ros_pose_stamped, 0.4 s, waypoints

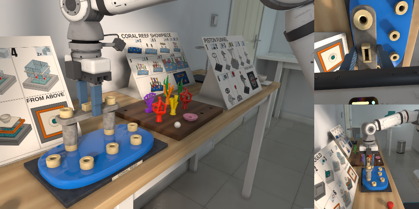R 603 204 965, 0 0 -100, -100 0 0, 41. Base. Camera 164 491 1161, 60 -73 -34, -77 -64 4
pose: {position: {x: 0.6032, y: 0.2042, z: 0.9649}, orientation: {x: -0.705, y: 0.709, z: 0.000, w: 0.002}}
gripper: {position: 0.0415}
base: {forward: 0.0000, left: 0.0000, turn_left: 0.000}

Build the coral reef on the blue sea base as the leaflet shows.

pose: {position: {x: 0.6032, y: 0.2042, z: 0.9589}, orientation: {x: -0.708, y: 0.706, z: -0.001, w: 0.002}}
gripper: {position: 0.0316}
base: {forward: -0.0001, left: 0.0000, turn_left: 0.000}
